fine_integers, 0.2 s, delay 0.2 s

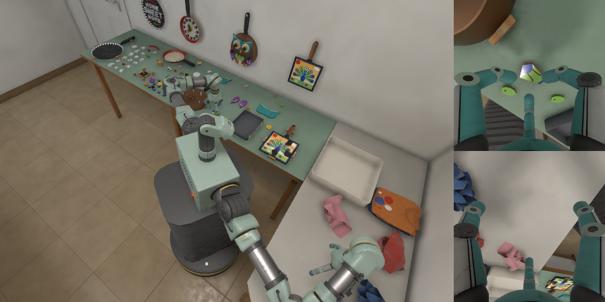R 312 -538 205, 0 0 -100, -31 95 0, 142, tips 0 -82 147, 71 41 147, -71 41 147. L 313 601 41, 0 0 -100, 94 35 0, 43, tips 0 30 133, 26 -15 133, -25 -15 132. Base. Camera -156 -484 1128, 29 52 -80, 91 -42 5
31155,-53799,20473,-4957,31020,39,14210,0,-8185,14667,7073,4083,14672,-7075,4082,14672,31282,60075,4068,-17940,-25744,-37,4326,0,2972,13270,2566,-1494,13260,-2539,-1496,13230,0,0,0

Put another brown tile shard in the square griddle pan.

31122,-53812,20473,-4956,31015,61,14210,0,-8180,14669,7067,4080,14675,-7068,4079,14675,31361,59918,3429,-17942,-25746,-30,4315,0,2911,13202,2541,-1502,13215,-2569,-1503,13243,1,-4,0
